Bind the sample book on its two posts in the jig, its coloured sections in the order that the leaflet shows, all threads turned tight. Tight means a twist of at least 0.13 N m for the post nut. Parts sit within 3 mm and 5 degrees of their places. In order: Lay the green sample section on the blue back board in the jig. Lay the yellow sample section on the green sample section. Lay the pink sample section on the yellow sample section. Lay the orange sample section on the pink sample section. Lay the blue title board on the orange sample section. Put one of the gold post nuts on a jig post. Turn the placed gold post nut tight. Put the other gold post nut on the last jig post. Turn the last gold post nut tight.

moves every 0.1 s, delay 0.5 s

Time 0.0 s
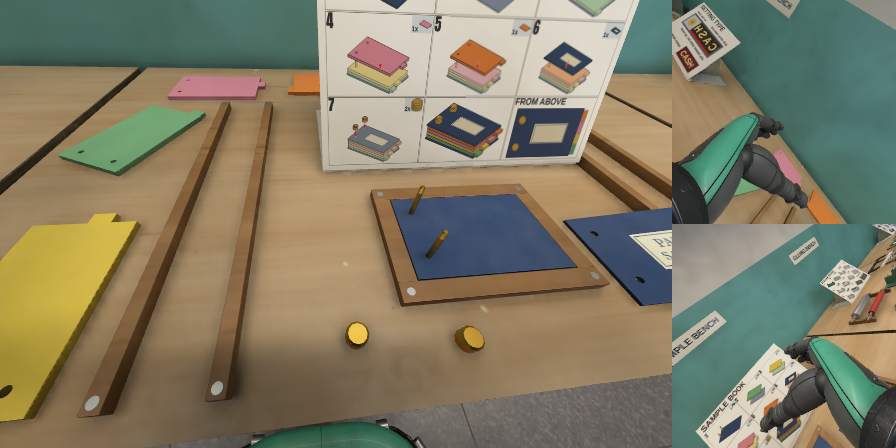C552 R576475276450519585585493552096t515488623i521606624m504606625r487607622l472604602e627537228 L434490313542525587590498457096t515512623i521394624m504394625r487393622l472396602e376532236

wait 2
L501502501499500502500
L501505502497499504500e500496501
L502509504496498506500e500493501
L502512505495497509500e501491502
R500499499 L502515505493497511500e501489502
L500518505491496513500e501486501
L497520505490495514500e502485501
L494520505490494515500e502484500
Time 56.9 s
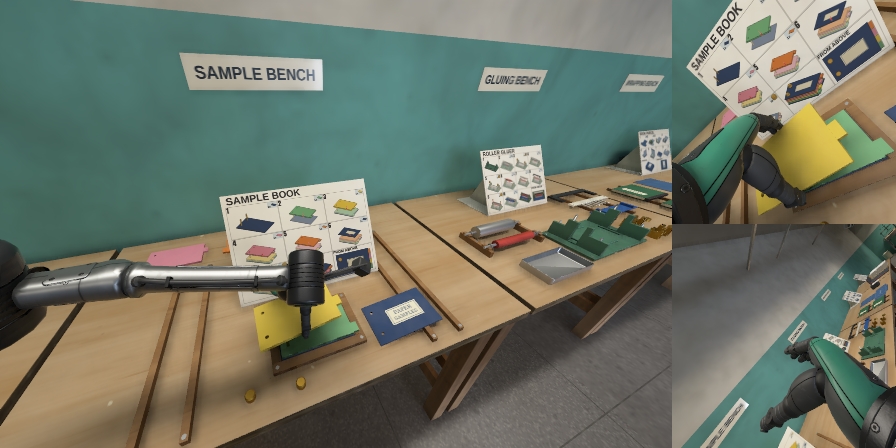C532 R576472273449492586585480549096t515488623i521606624m504606625r487607622l472604602e626547245 L482607331494600498538501407096t514509623i521394623m504393624r486380616l469388597e412546287

hold
hold
hold
hold
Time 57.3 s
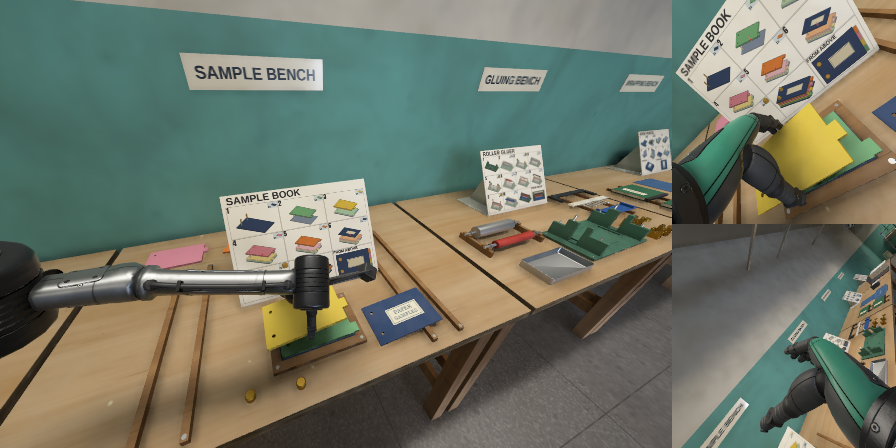C532 R576472273449492586585480549096t515488623i521606624m504606625r487607622l472604602e626547245 L484610332494600499534501406096t514509623i521394623m504393624r486380616l469388597e413547288

L503501502
L506502505
L509503507499501499500
L508503508
L506503506e507499503
L504503504
L502502502
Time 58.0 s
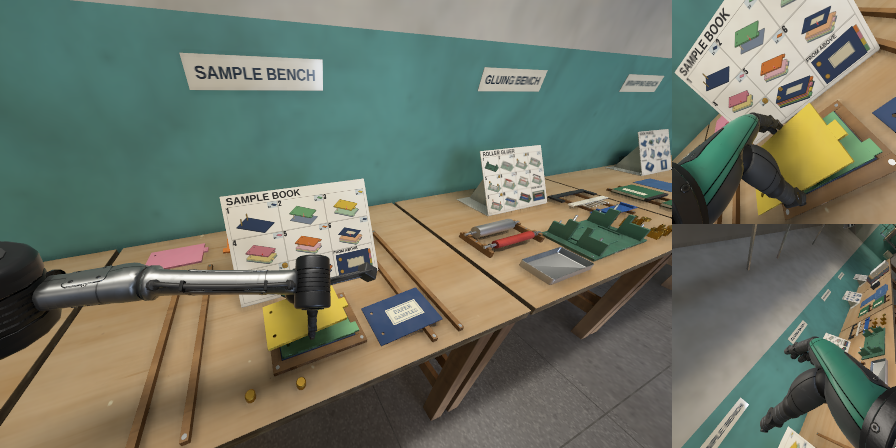C532 R576472273449492586585480549096t515488623i521606624m504606625r487607622l472604602e626547246 L485610333494600499535501406096t514509623i521394623m504393624r486380616l469388597e414548288

L501503500
L501503500
L500503500
L500502500
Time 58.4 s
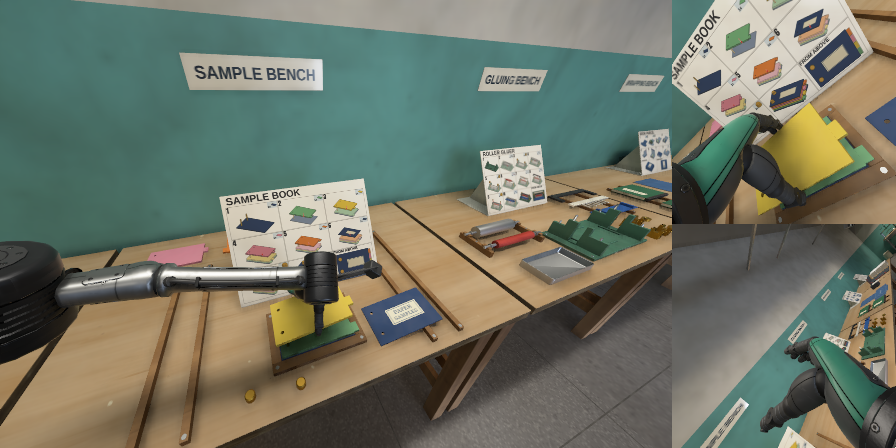C532 R576472273449492586585480549096t515488623i521606624m504606625r487607622l472604602e626547245 L488612335495600498534500406096t514509623i521394623m504393624r486380616l469388597e417548289

L500501500
L501501500
hold
L502500500
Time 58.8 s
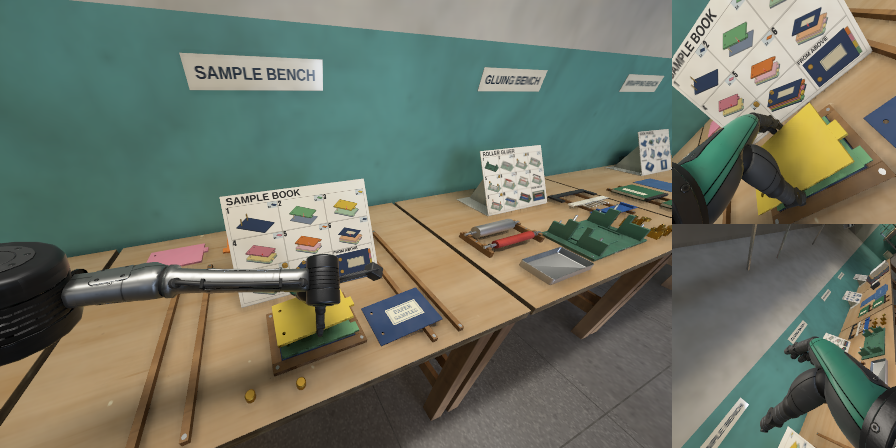C532 R576472273449492586585480549096t515488623i521606624m504606625r487607622l472604602e626547246 L488614336495600498534500406096t514509623i521394623m504393624r486380616l469388597e418549290

hold
L501500500
L499500500
hold
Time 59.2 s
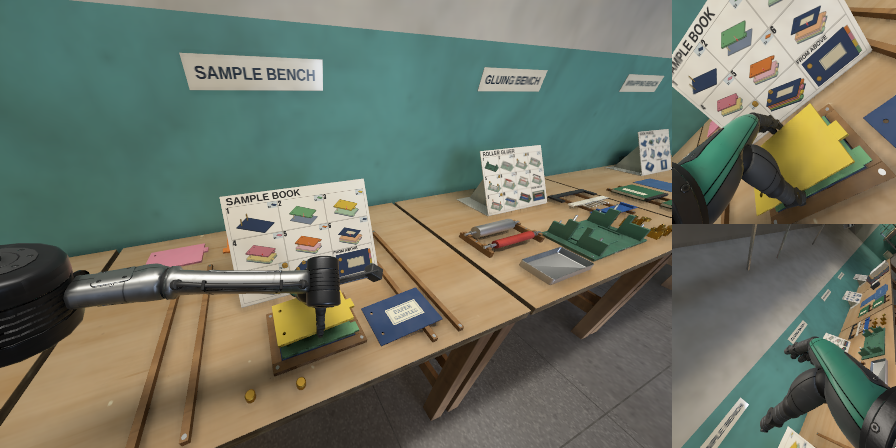C532 R576472273449492586585480549096t515488623i521606624m504606625r487607622l472604602e626547246 L488615336495600498534500406096t514509623i521394623m504393624r486380616l469388597e418549290

L499500499
hold
hold
hold
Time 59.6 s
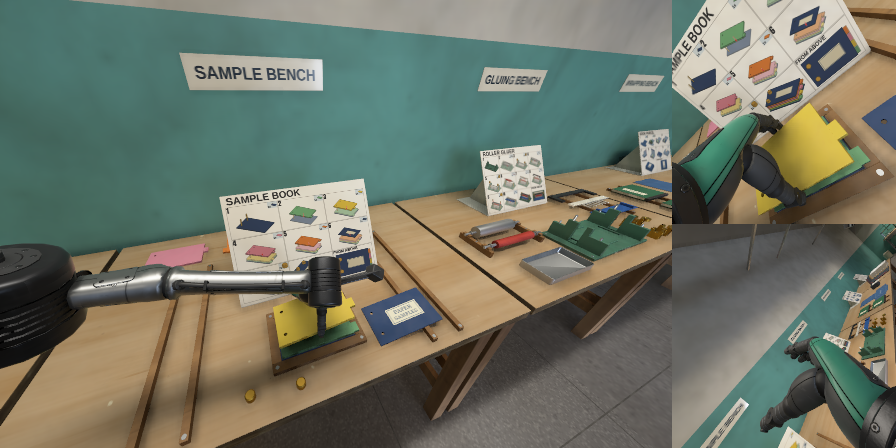C532 R576472273449492586585480549096t515488623i521606624m504606625r487607622l472604602e626547245 L489615336495600498534500406096t514509623i521394623m504393624r486380616l469388597e418550290

hold
hold
L499500499
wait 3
L499501500499500501500
L500503500
L500505500498500503500
L500506500498500504500
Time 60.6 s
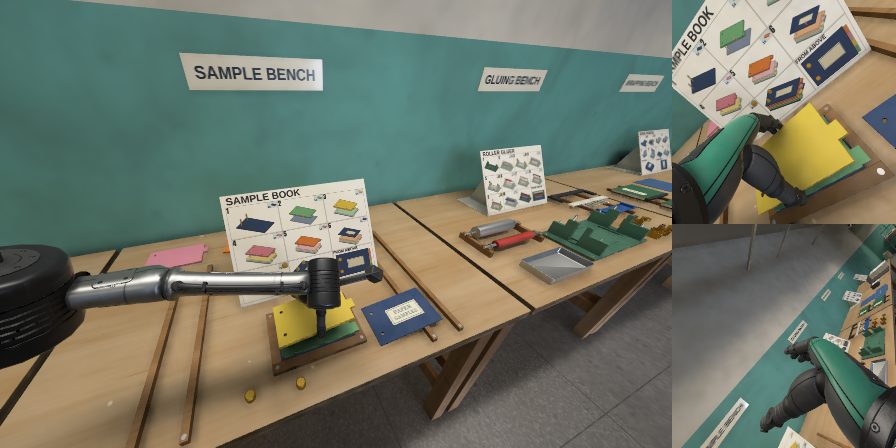C532 R576472273449492586585480549096t515488623i521606624m504606625r487607622l472604602e626547245 L488615336495600498534500406096t515509623i522394623m504393624r486380616l469388597e418550290

L500508500
L500509499499500502500
L500510499
L500510500500500501500
L500510500500500501500
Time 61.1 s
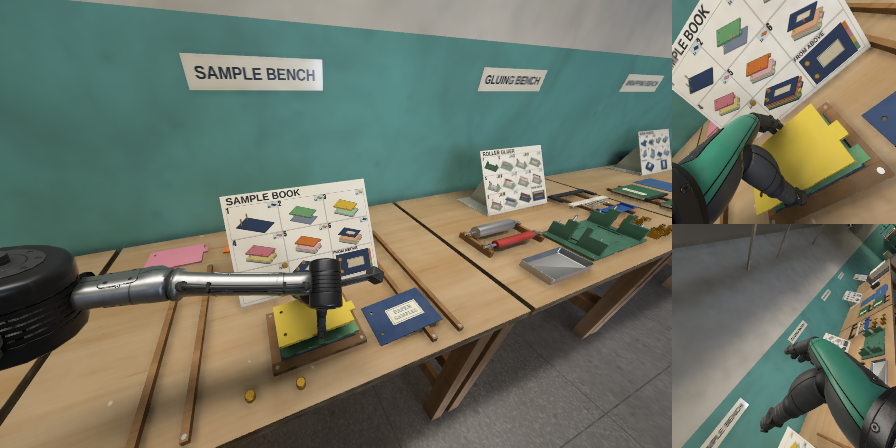C532 R576472273449492586585480549096t515488623i521606624m504606625r487607622l472604602e626547245 L489616336493600497534499406096t515509623i522394623m504393624r486380616l469388597e419550290

L500510500500500501500
L500510499499500502500e504502501
L500509500499500502500e505500502
L500506500499500502500
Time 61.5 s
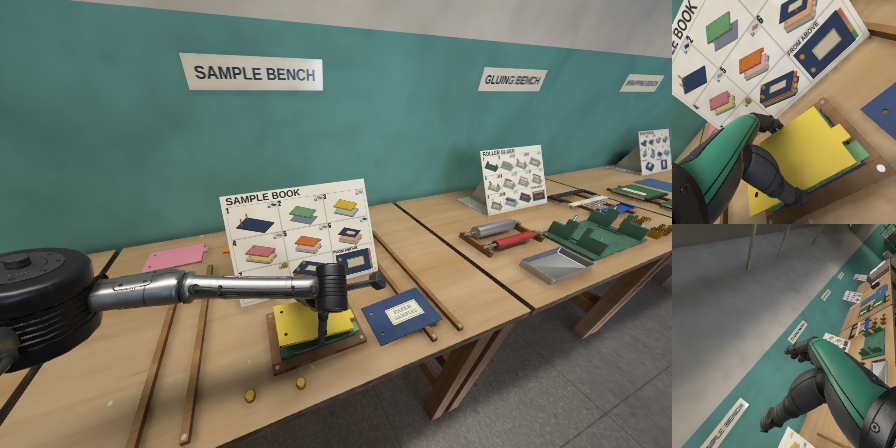C532 R576472273449492586585480549096t515488623i521606624m504606625r487607622l472604602e626547245 L489620336489599495534499406096t515509623i522394623m504393624r486380616l469388597e422552291

hold
hold
L499503499500500499500
L499502500500500498500
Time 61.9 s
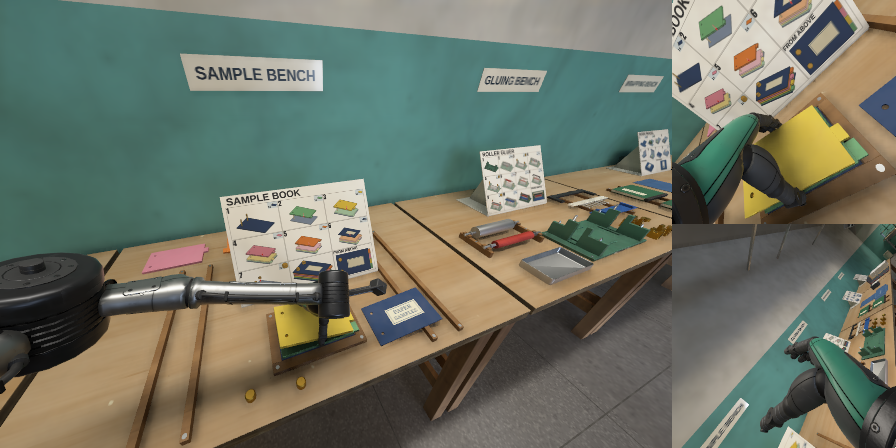C532 R576472273449492586585480549096t515488623i521606624m504606625r487607622l472604602e626547246 L489623336488599495534500406096t514509623i521393623m504393624r486380616l469388597e423553292

L499501500500500497500
L499500499500500496500
L499499499501500495500
L499498500501500495500
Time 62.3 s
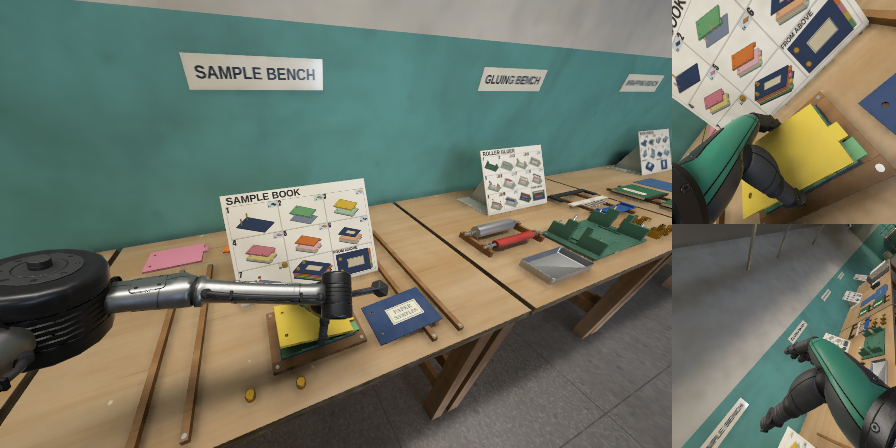C532 R576472273449492586585480549096t515488623i521606624m504606625r487607622l472604602e626547246 L489624336486599495534500406096t514510623i521393623m504394624r486380616l469388597e424553292

L500497500501500495500
L500496500501500495500
L499495500501500496500
L499495500502500496500
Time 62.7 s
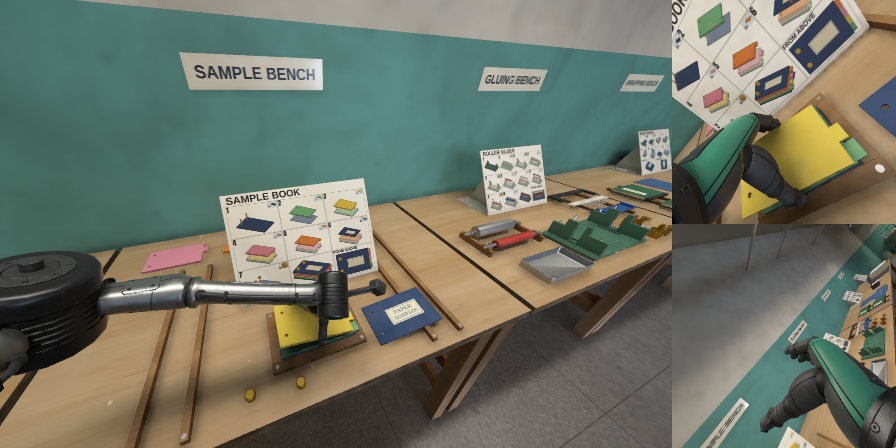C532 R576472273449492586585480549096t515488623i521606624m504606625r487607622l472604602e626547245 L489623336490599495534499406096t514510623i521393623m504394624r486380616l469388597e422553291

L499496500502500495500
L499497500501500495500
L499496500501500495500
L500497500501500496500
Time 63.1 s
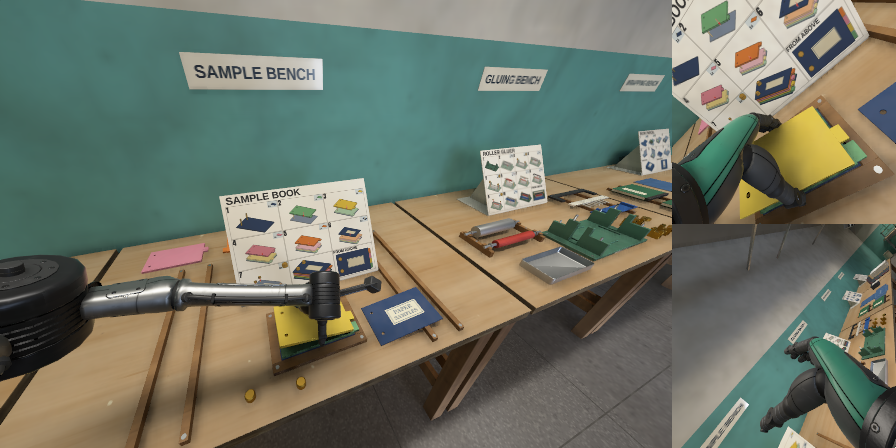C532 R576472273449492586585480549096t515488623i521606624m504606625r487607622l472604602e626547245 L489623336497600497534498406096t514510623i522393623m504394624r486380616l469388597e419553290

L500500500501500497500
L500504500501500497500
L500508499
L500511499500500500500
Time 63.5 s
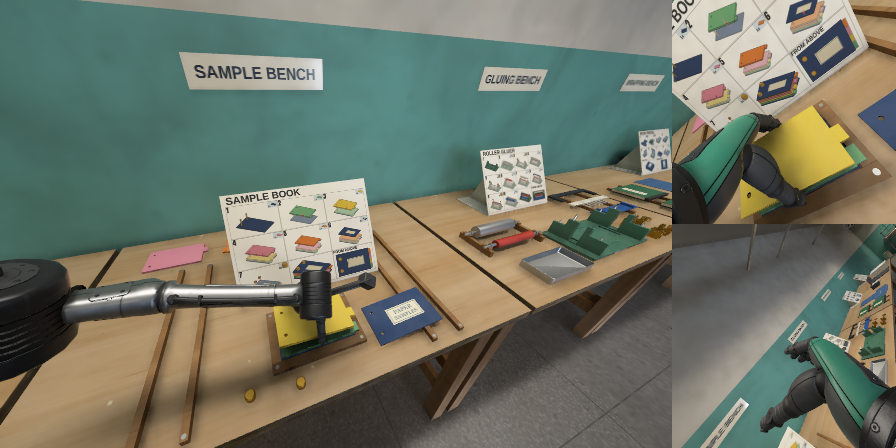C532 R576472273449492586585480549096t515488623i521606624m504606625r487607622l472604602e626547245 L489621336503600499534498406096t514510623i522393623m504394624r486380616l469388597e415553288

L500512500e504502501
L500511500499500502500
L500508500499500502500
L500507499499500502500
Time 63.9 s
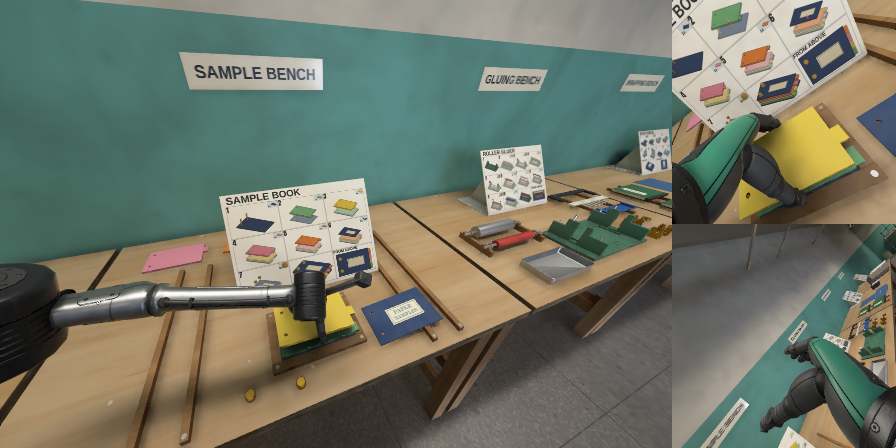C532 R576472273449492586585480549096t515488623i521606624m504606625r487607622l472604602e626547245 L489621336508600500534498406096t514510623i521393623m504394624r486380616l469388597e413554287

L500507499
L500507500498500501500
Lm500502501
hold
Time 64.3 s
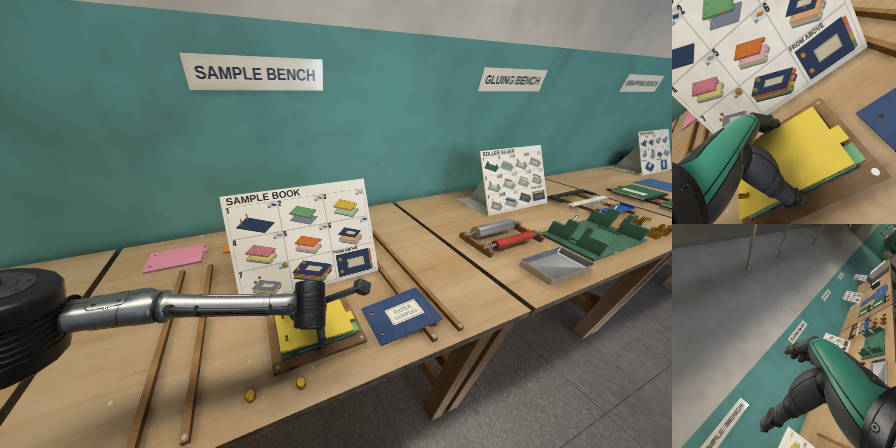C532 R576472273449492586585480549096t515488623i521606624m504606625r487607622l472604602e626547246 L489626336507600501534498406096t514510623i521393623m504394624r486380616l469388597e415556288

Lm501503501
hold
L499506500t500491502i500507502m501502501
Lt500497501i500502501m500501501
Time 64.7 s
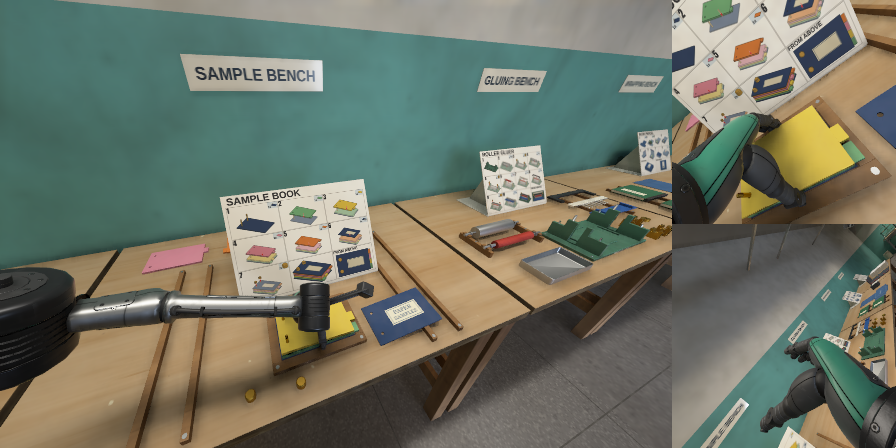C532 R576472273449492586585480549096t515488623i521606624m504606625r487607622l472604602e626547246 L490627336505600501534500406096t514510623i521393623m504393623r486380616l469388597e416556289

Lt500501500i500499500m500499500
Lt500501499i500499499m500498499r500498499l500499499
Lt500501499i500498499m500497499r500497498l500498498
Lt500502498i500498498m500496499r500497497l500497497
Lt500503498i500497498m500495499r500498498
Lm500495499
L498504501m500495499
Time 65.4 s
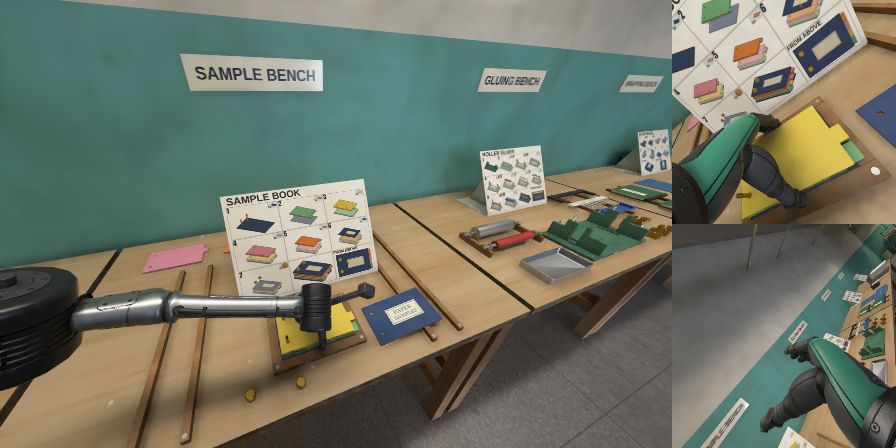C532 R576472273449492586585480549096t515488623i521606624m504606625r487607622l472604602e626547246 L490627336504600502534500406096t513511622i522392623m504393623r486380616l469388597e416556289

Lm500496500l499496497
Lm500496500
hold
L498502500
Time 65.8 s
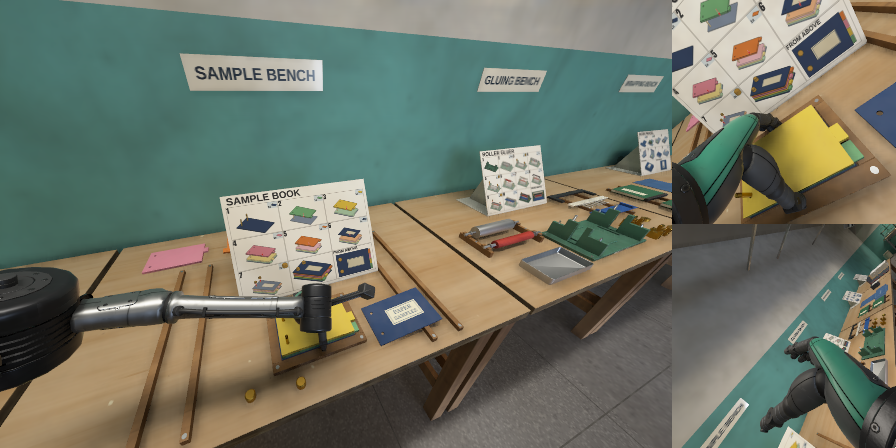C532 R576472273449492586585480549096t515488623i521606624m504606625r487607622l472604602e626547246 L490627336504600501534500406096t513513620i522390621m503391621r486377613l470389597e416556289

L498495500
L498486501m500498501
L497474500500500500500t501502500i500499500m500500501r500502501l501499499
L493466498502500500500t501504499i500498499r501504502l502500500
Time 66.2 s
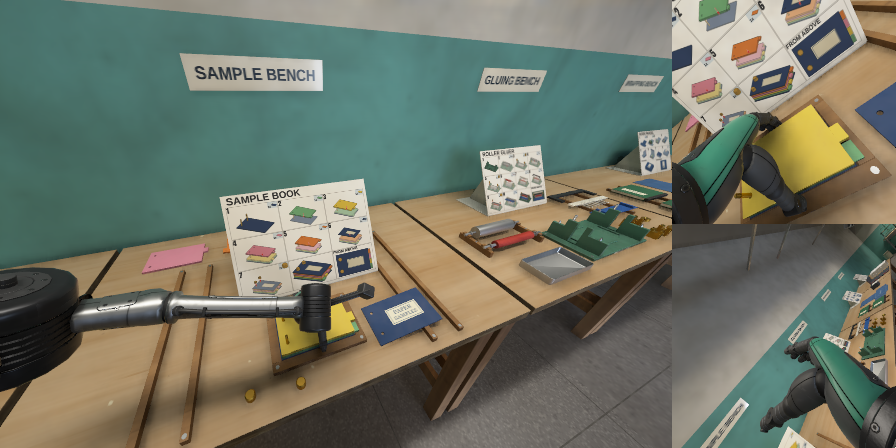C532 R576472273449492586585480549096t515488623i521606624m504606625r487607622l472604602e626547246 L490627336504600501534499406096t514515620i522388620m503388620r486376613l469386595e416556288

L480462495506499501500t501505499i499498499r501506502l502501501e478480492
L467464492510498501500t501504499i499498499m500499500r501505502l502502502e468479485
L455472489513498502500e460485476
L450481489515498502500r500502501e458491469
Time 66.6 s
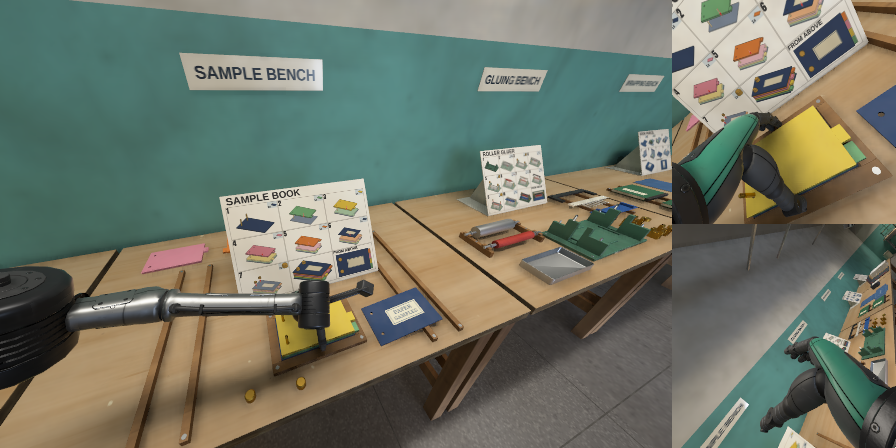C532 R576472273449492586585480549096t515488623i521606624m504606625r487607622l472604602e626547245 L489625336505600500534498406096t513515619i522388620m503385620r486376613l469385594e415555288

L447485495517497502500t500501499m501500499e460495465
L448487502518496502500e464497464
L451488513519497502500e471501466
L454488523519497502500e476499470
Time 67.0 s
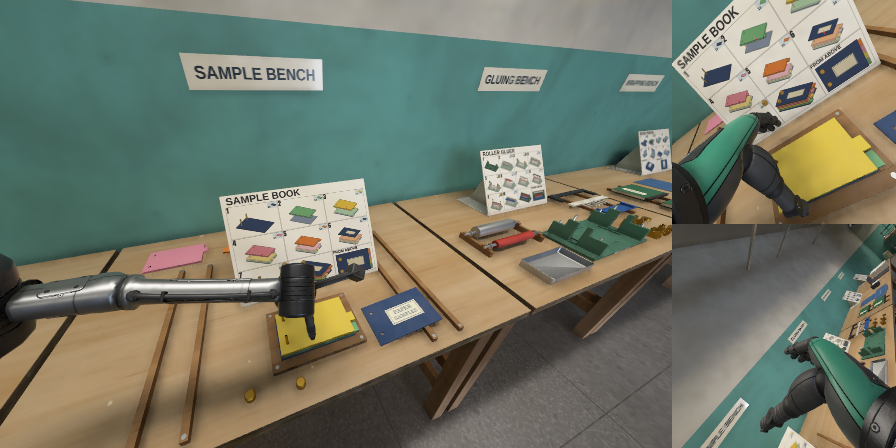C532 R576472273449492586585480549096t515488623i521606624m504606625r487607622l472604602e626547245 L481610335504600508535507407096t515520619i521386619m503385621r487382615l471385595e407548285

L457489530518497502500
L461489534517497502500
L467491532515498501500
L472492527513498501500
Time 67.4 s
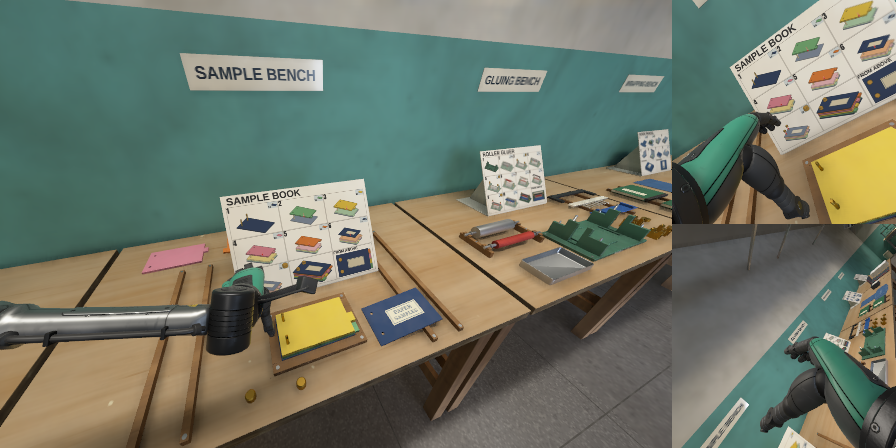C532 R576472273449492586585480549096t515488623i521606624m504606625r487607622l472604602e626547246 L460603334501595532539529413096t515521618i521386619m504385620r487384616l472386596e390545271

L478494521510498500500
L485496515507499500500
L491497510505499500500
L495498505
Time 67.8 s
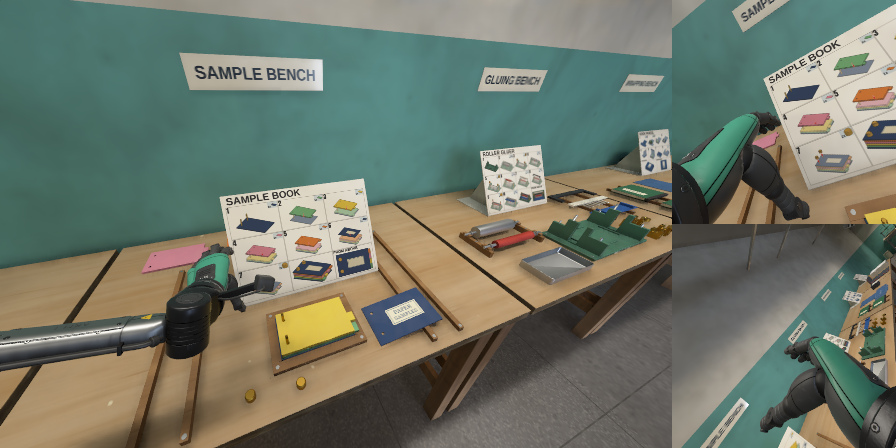C532 R576472273449492586585480549096t515488623i521606624m504606625r487607622l472604602e626547246 L442597346497583555541552425096t515521618i521386619m504385620r487384616l472386596e382546261

L498499502
L499500501501500500500
L500500500
hold
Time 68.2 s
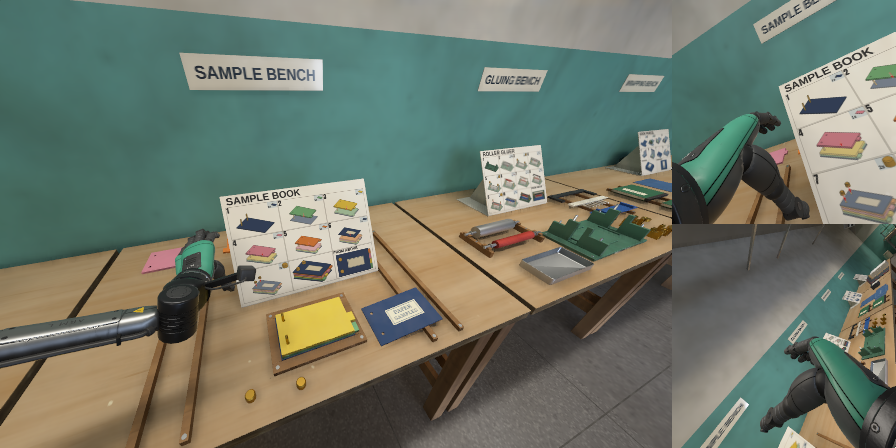C532 R576472273449492586585480549096t515488623i521606624m504606625r487607622l472604602e626547245 L433594356495574567542562434096t515521618i521386619m504385620r487384616l472386596e381547259

hold
hold
B500503498
B500511493
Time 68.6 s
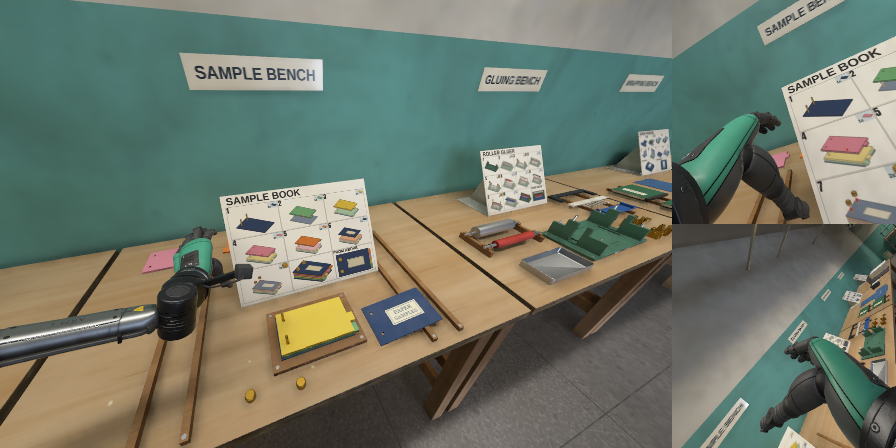C532 R576472273449492586585480549096t515488623i521606624m504606625r487607622l472604602e626547245 L431594358495572569542564436096t515521618i521386619m504385620r487384616l472386596e381547259

B500522485
B499533478
B499542472
B500549467
B501553464
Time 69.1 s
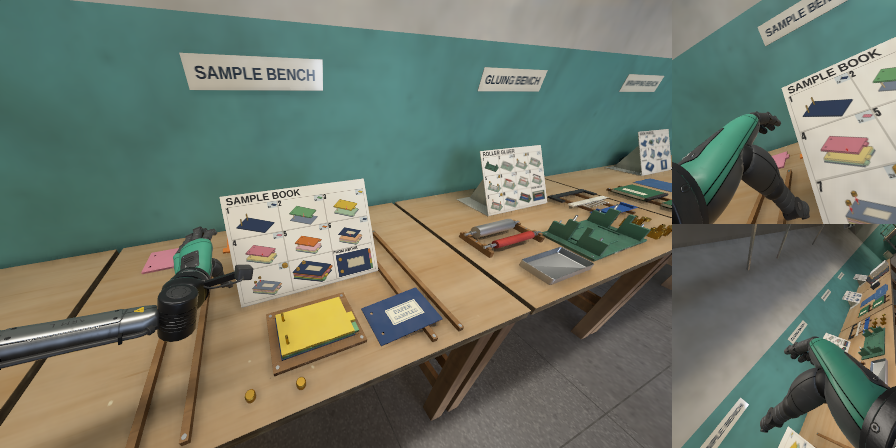C532 R576472273449492586585480549096t515488623i521606624m504606625r487607622l472604602e626547245 L431594358495572569542564436096t515521618i521386619m504385620r487384616l472386596e380548258

B500554464
B500552466
B500547469
B500539474
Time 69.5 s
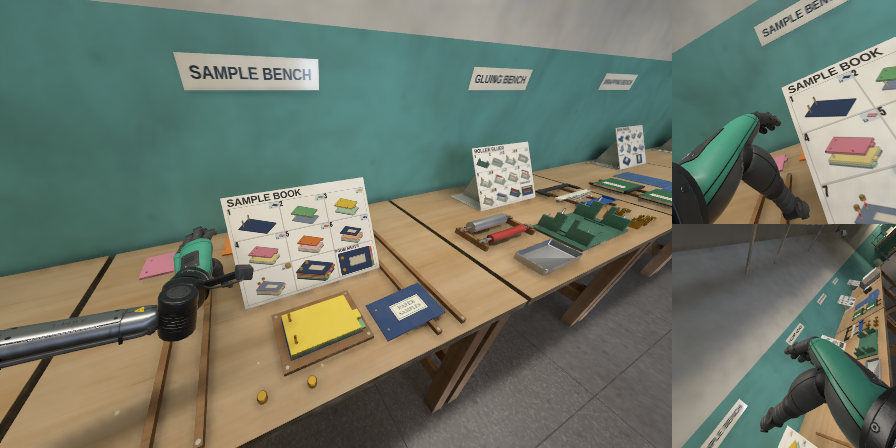C532 R576472273449492586585480549096t515488623i521606624m504606625r487607622l472604602e625547245 L431594358495572569542564436096t515521618i521386619m504385620r487384616l472386596e380548259

B499529480
B500517488
hold
hold
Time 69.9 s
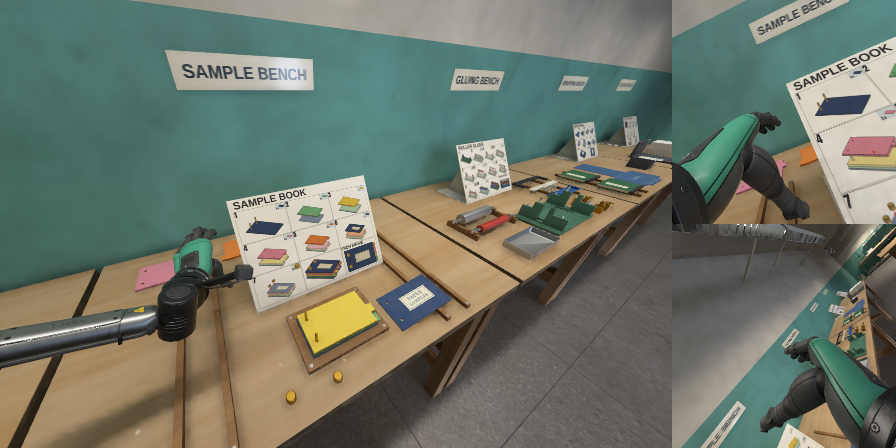C532 R576472273449492586585480549096t515488623i521606624m504606625r487607622l472604602e626547245 L432594358495572569542564436096t515521618i521386619m504385620r487384616l472386596e381548258

hold
hold
hold
hold
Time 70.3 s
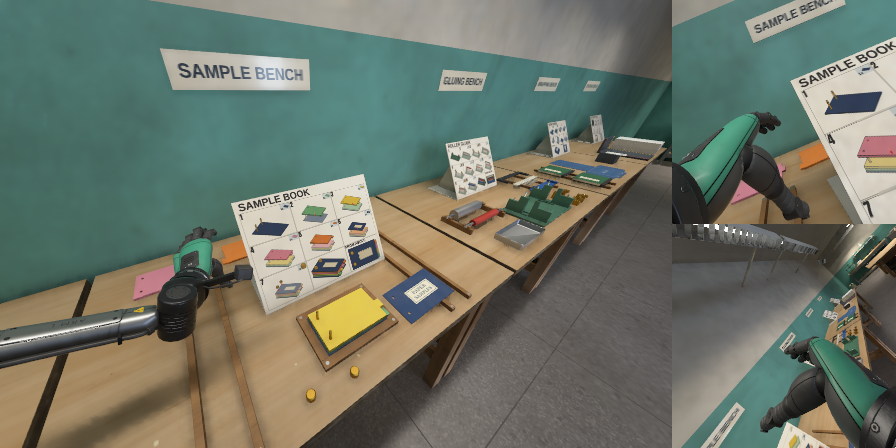C532 R575472273449492586585480548096t515488623i521606624m504606625r487607622l472604602e627547246 L432594358495572569543564436096t515521618i521386619m504385620r487384616l472386596e382548259

hold
hold
hold
hold
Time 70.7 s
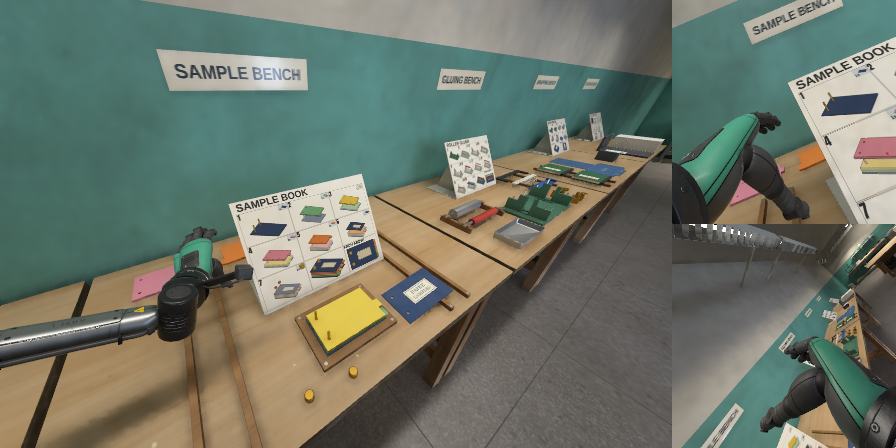C532 R576472273449492586585480549096t515488623i521606624m504606625r487607622l472604602e625547245 L431594358495572569542564436096t515521618i521386619m504385620r487384616l472386596e380548258

L493501502497500500500t500499501i500501501m500501501r500502501l500502501
L485503505494499500500t500498501i500501500m499500500l500502502
L476504509491498499500t500492503i500503501m500501500
L470506512488498499500t500499500i500501500
